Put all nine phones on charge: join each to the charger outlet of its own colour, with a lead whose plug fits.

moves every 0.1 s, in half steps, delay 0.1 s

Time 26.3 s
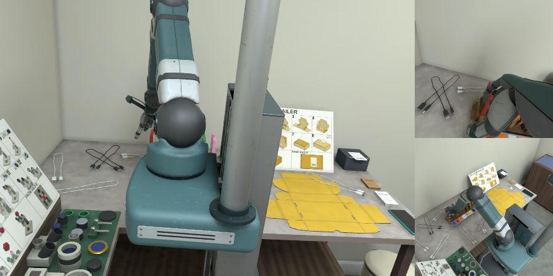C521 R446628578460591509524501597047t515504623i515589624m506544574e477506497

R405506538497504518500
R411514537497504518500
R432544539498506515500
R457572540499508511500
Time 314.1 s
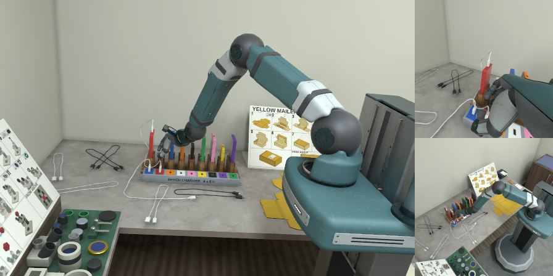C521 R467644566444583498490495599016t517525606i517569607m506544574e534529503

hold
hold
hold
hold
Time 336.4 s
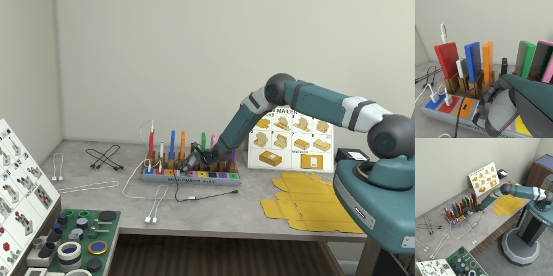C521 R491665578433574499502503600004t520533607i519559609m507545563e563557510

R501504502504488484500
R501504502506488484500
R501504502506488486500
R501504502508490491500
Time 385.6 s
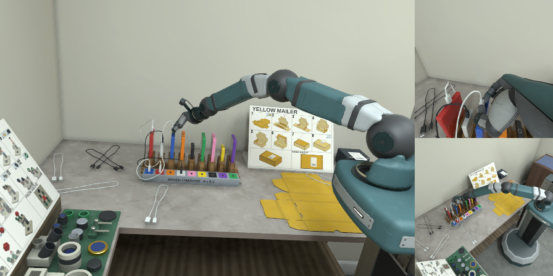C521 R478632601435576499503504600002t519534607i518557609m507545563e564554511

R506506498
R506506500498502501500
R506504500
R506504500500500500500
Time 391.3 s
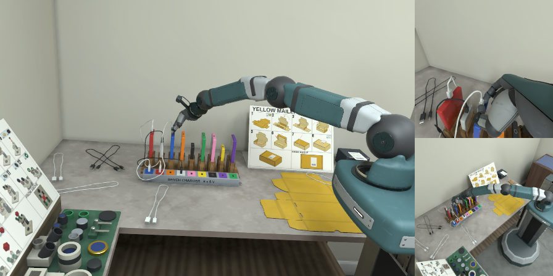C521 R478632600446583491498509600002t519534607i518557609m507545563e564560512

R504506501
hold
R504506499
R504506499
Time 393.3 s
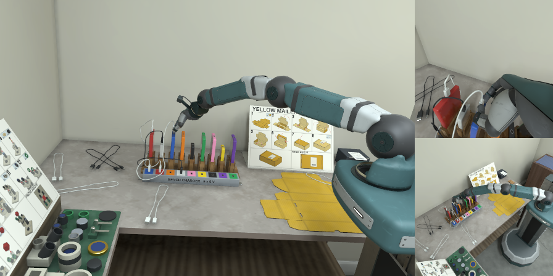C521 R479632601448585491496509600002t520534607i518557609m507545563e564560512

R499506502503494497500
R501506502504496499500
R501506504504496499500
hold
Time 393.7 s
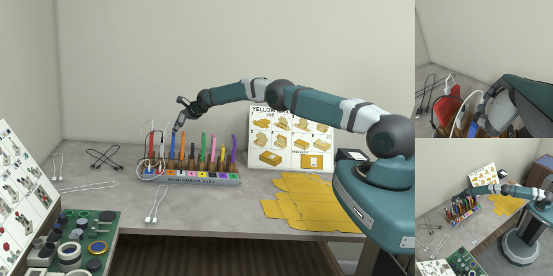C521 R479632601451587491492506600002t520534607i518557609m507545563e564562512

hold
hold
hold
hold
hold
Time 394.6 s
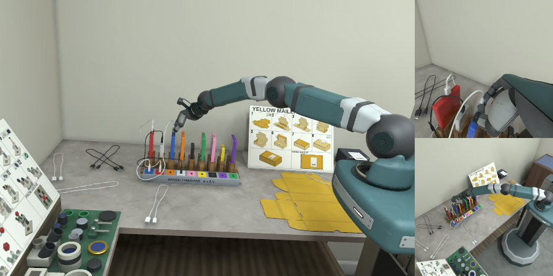C521 R479632601450586494490501600001t520534607i518557609m507545563e564559512

R496510495507496502500i506474479
R496510495503496497500
R499514496500500500500
R501516496498506507500
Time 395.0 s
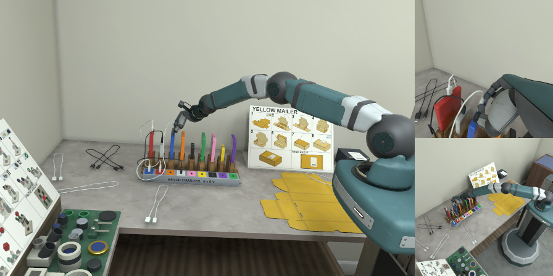C521 R479632601448585498488495599001t520535607i519557609m507545563e564556512

R501518496497504503500
R499520496499498496500
R497522497
R497522497
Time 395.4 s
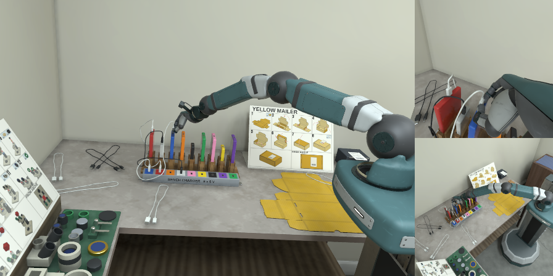C521 R479633601446584499490495599001t520535606i519558609m507545563e564556512

R498522494
hold
hold
R496524495499498496500
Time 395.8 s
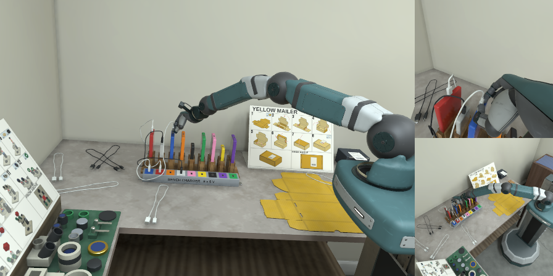C521 R479633601446584499490495599001t520535606i519558609m507545563e564556512

R496526495498496494500
R496526495
R496528495
hold
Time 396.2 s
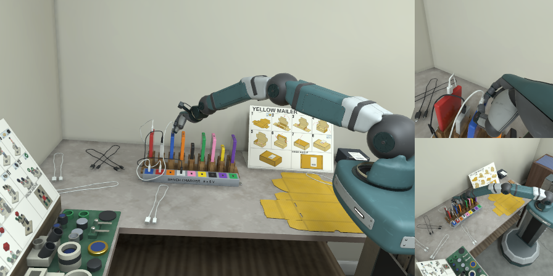C521 R478633601448585498488495599001t520535606i519558609m507545563e564557512

R499520496
hold
hold
R499508496
R501500498t501521486i505479484
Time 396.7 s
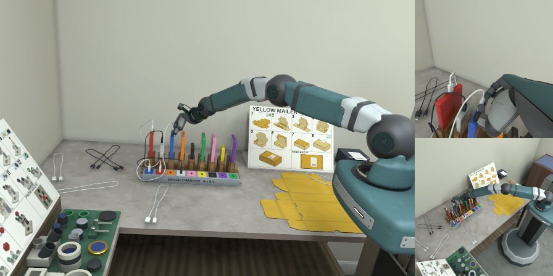C521 R478635601448585498488495599001t520535606i519558609m507545563e564558512

R501498498500500500500t500508496i501492496
Rt500499500i500501500
Rt500497500i500503500
Rt500494500i500505500
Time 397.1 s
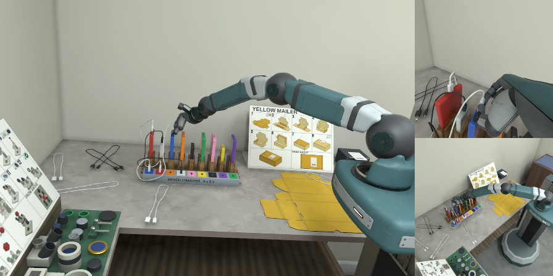C521 R478634600448585498488495599001t520535606i518558609m507545563e564557512

Rt498489500i499511499m500499505
Rt498493500i499511498m500498507
Rt498497500i499506499m500498508
R502494501i500500499m500500506
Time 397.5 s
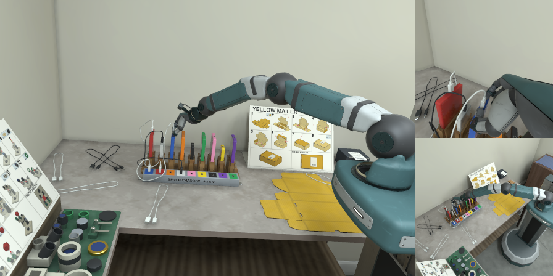C521 R478634600448585498488495599015t519525606i518568608m507544567e564557512

R515468500500502500500t499501500m500501504
R528440496i500498500
R530428481500502500500m500500502
R527432463
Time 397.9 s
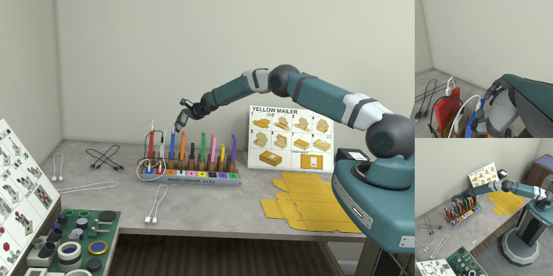C521 R481628600448585498489495599015t518526606i517568607m507544573e566548511

R522440448500498500500
R517448443499496498500
R510470462
hold
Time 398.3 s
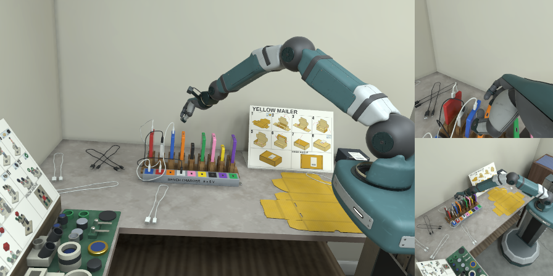C521 R487614590448585498488495599014t517526606i517568608m507543574e570528505

R498502499
hold
R502502493t499494500i499506500
R518518463503490491500t498485506i498517509
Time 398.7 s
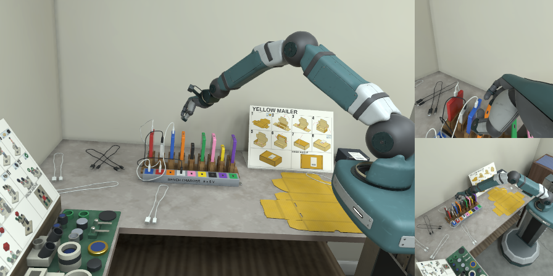C521 R487613588448585497487496599014t517526606i517568608m507543574e570526504

R535536434505482482500t498482514i498518516
R543544419504478478500t498484516
R546546416504476478500i500507507
R547548417506476477500t500496504
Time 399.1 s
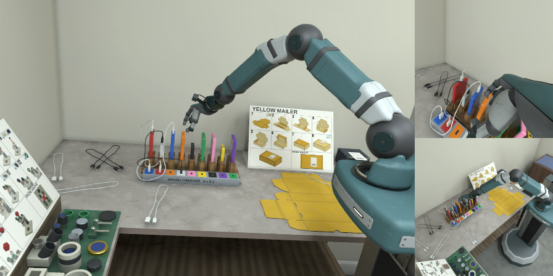C521 R494620576458591495476495597041t516509619i515587622m507543574e571520500

R545546418504474478500t500498501
R547546417504474478500t500499500
R549548419504474478500
R550546421504474478500
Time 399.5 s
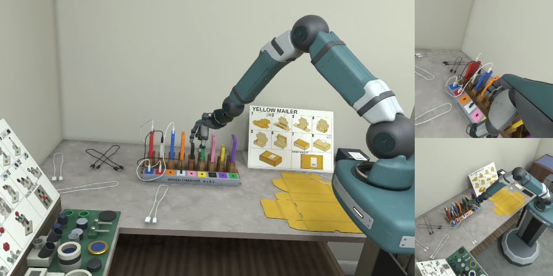C521 R505630558475597492457496590046t515504623i515589624m507543574e572514496

R550548421502474479500
R552548420502474479500
R552548422505472480500
R555548423505472480500
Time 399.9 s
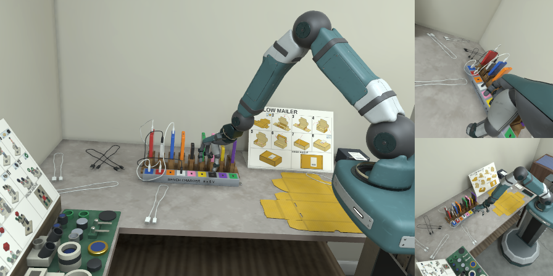C521 R517641541492599492440502580047t515504623i515589624m507543574e572512493

R552544428503474480500
R531528456501484489500
R508510485
hold
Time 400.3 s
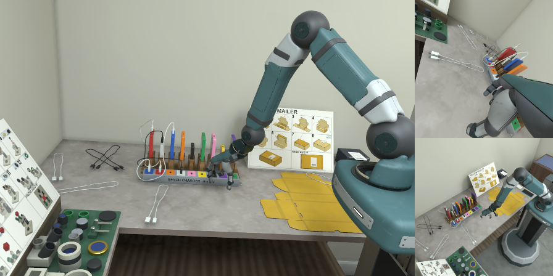C521 R527650527505600495427507568047t515504623i515589624m507543574e570512492

hold
R500498500
B501500500
B507500500
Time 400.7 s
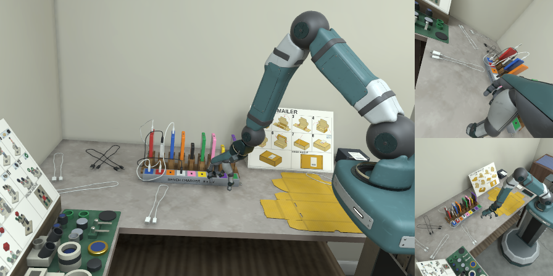C521 R527650526506600494427508568047t515504623i515589624m507543574e570512492

B517500501
B530500501
B542500501
B551500502
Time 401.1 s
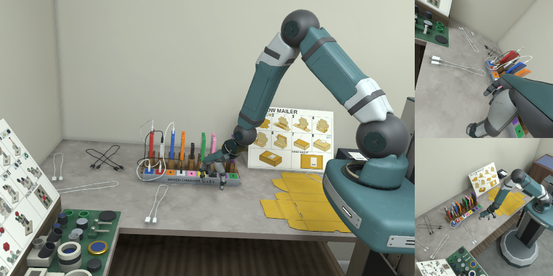C521 R518650526505600494427508568047t515504623i515589624m507543574e563512491

B557500502
B561500502
B563500502
B562500502
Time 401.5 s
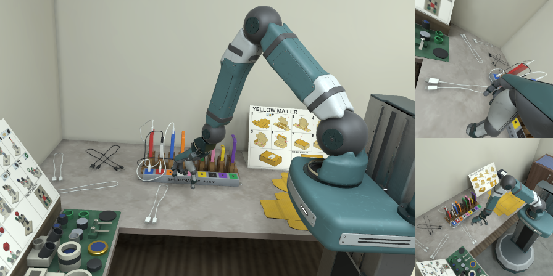C521 R492650524506600494427508568047t515504623i515589624m507543574e539512490

B559500502
B553500502
B544500502
B533500502
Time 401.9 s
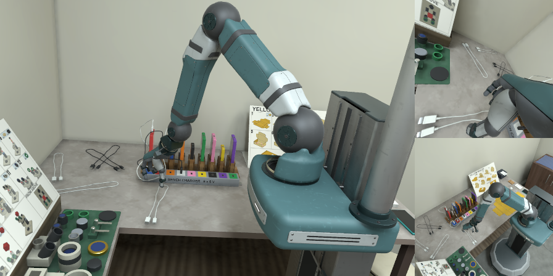C521 R466650522506600494426508567047t515504623i515589624m507543574e512512488

B521500501
B509500500
hold
hold
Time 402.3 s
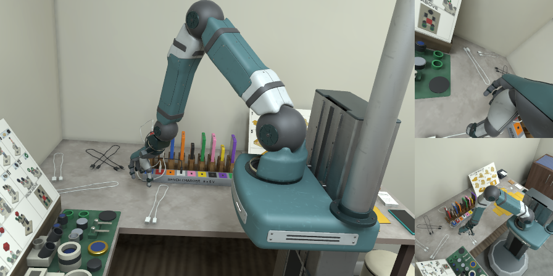C521 R458650522506600494426508567047t515504623i515589624m507543574e502512488

R534506473499500498500 B500500500
R568514447497502497500
R582514438497502497500
R582514438497502497500
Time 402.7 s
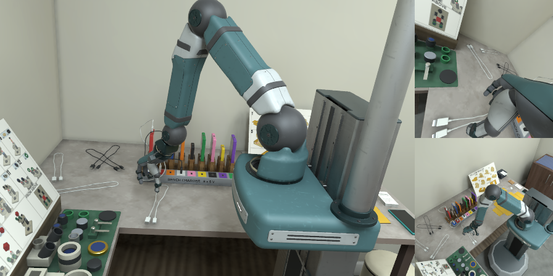C521 R468652514507600493427510568047t515504623i515589624m507543574e503511487

R576514440497502497500
R573514443497502497500
R561512453497502497500
R546508464
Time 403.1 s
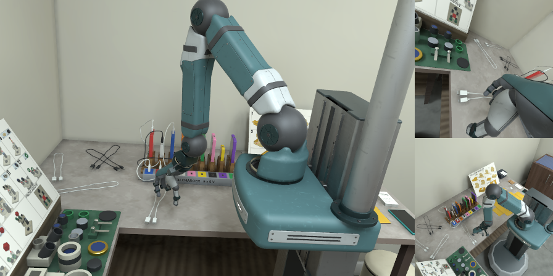C521 R485654501509599491428512568047t515504623i515589624m507543574e504510487

R523504481
R507502494499500498500
hold
hold
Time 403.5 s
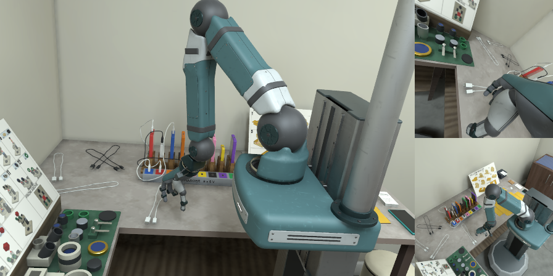C521 R489655497510599491428513569047t515504623i515589624m507543574e504511488

hold
R500500500
R491514492500496500500
R474538476500488500500
R466552468499484498500
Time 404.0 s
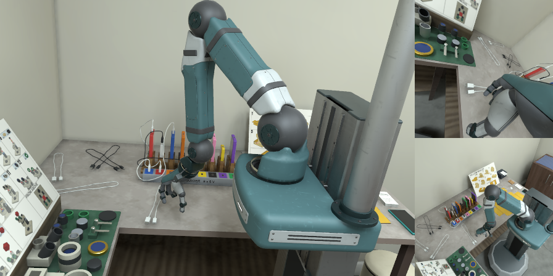C521 R488658496510599491427514567047t515504623i515589624m507543574e503512488

R466550468500484500500
R473542471500488500500
R480532475500490500500
R487526483500494500500
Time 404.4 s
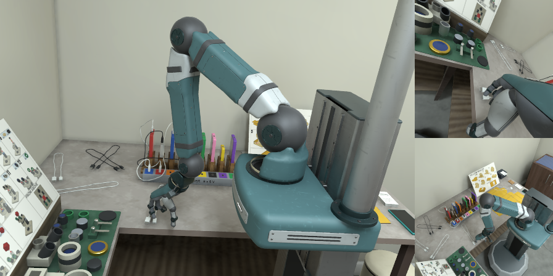C521 R481668490512599492420514558047t515504623i515589624m507543574e492523487

R493524492
R498520499
R499516498500500500500
R499508504
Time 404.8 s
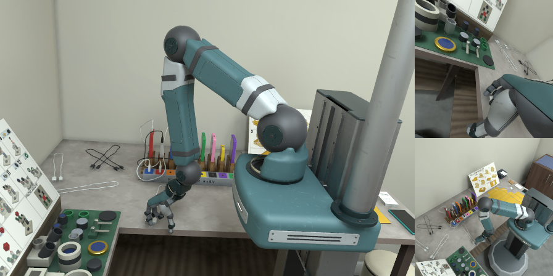C521 R480673488512599492419514557047t515504623i515589624m507543574e488529487

R498502515500504500500
R501500516500506500500
R509500510500504500500
R512500507500504500500
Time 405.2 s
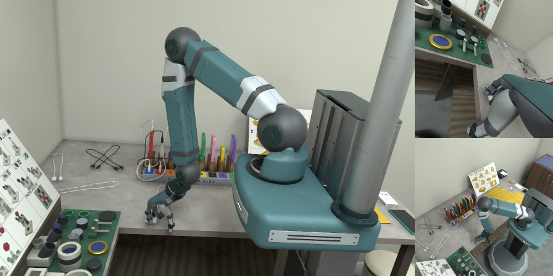C521 R480673491511599491420514559047t515504623i515589624m507543574e489530489

R509500510500504500500
R512500513500506500500
R522500512500508500500
R531500512500510500500
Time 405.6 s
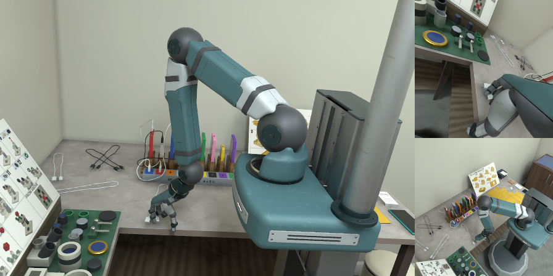C521 R483674493511599491423514562047t515504623i515589624m507543574e490530491

R534498515500510500500
R526496511500508500500
R511494503
R499486498500498500500
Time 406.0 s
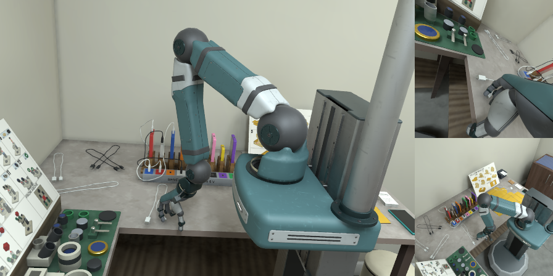C521 R489673495510599490427514567047t515504623i515589624m507543574e494530495

R494474495
R493456506498502501500t501505496i500492489
R493434527494514500500t501511487i501488484
R493438533485528498500t501511484i501490485
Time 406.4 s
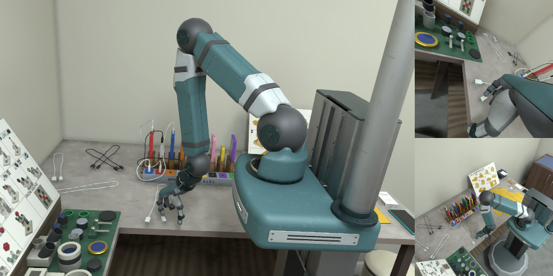C521 R488665496510599489428515568041t516507622i515583619m507543574e496524493

R492470521474542497500t500510487i501491493
R488498508467552495500t501510493i501496498
R487506504467556493500i501495500
R488506503469556493500t500504499i500497499
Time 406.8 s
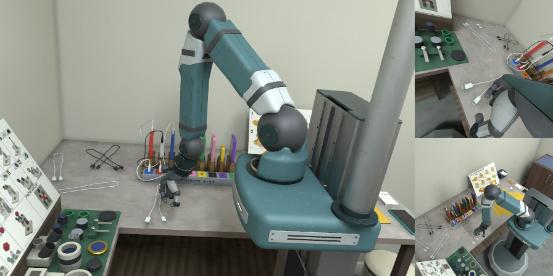C521 R485660499505594466454532583023t516520607i517573608m507543574e503513490

R490506503470556490500t500501500i500497500
R490508501473556487500
R489508499475558486500t500501500
R489508499477558484500t500501499i501496499m500500499
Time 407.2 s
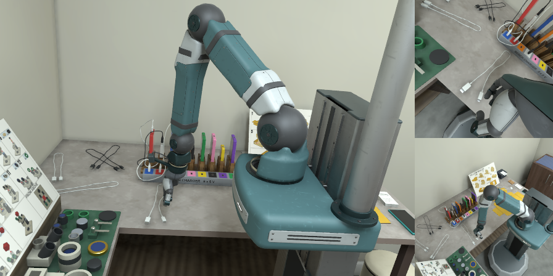C521 R482661498493584447495553585018t517523606i517570608m507543574e503514491

R487508498480558481500t500501500i500500499m499500500
R486508496481558478500i500501500
R486506496484556475500
R486506496486556473500
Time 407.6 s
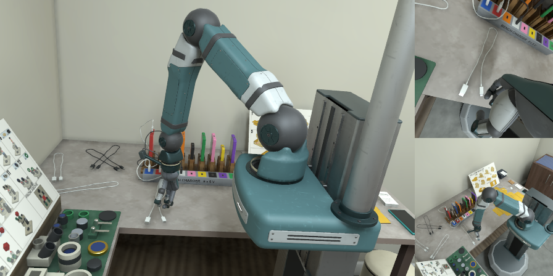C521 R479662497480578441538562568017t517524606i517570607m506543574e500518491

R486506494489556470500m501500500
R483504492492554467500
R485504490496554464500
R485506490499552463500
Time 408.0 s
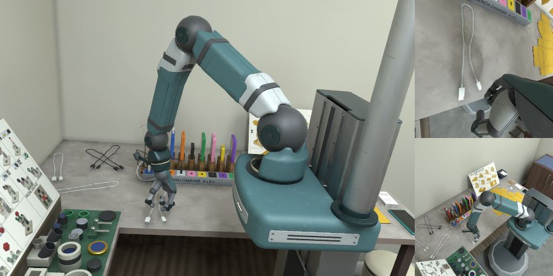C521 R475663496474579445576552539017t517524606i517570608m506543574e495522490

R483506492503550460500
R481504491506548457500
R481504491510546455500
R481506491514544454500
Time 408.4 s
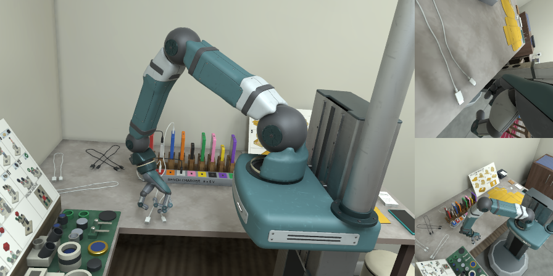C521 R472665494482588456597524507017t517524606i517570608m507543574e488530488

R481506491516540454500
R486504494515530464500
R495502497508514483500
hold
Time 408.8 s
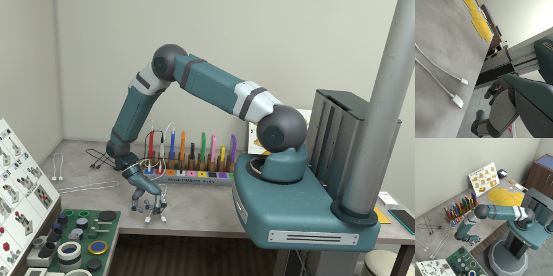C521 R469666493499595469598495482017t517524606i517570608m507543574e482541486

hold
hold
hold
R497520520494500502500
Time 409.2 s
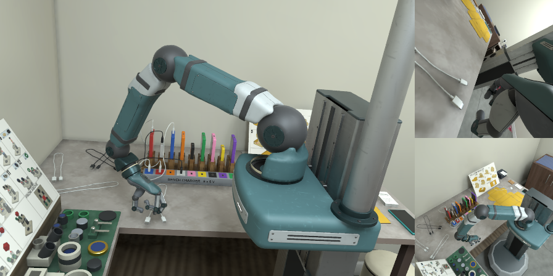C521 R469666493499595469598495482017t517524606i517570608m507543574e481542486

R494542537488498501500t501505499i501496499m500500499
R495544539488498501500t500501500i500499500m499500500
R496534528492498502500t501507498i501493498m500500498
R500526513t500498500i499500500m500500501
